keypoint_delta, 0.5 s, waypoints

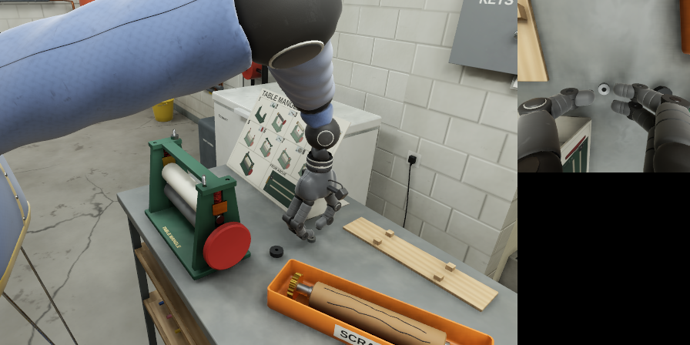R 145 550 766, 0 100 0, -82 0 -57, 26, tips 0 -25 158, 15 23 160, -15 23 160. Camera 581, 1 45 89, 100 -2 0

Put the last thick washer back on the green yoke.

R500530500t500501499i500500500m500500500
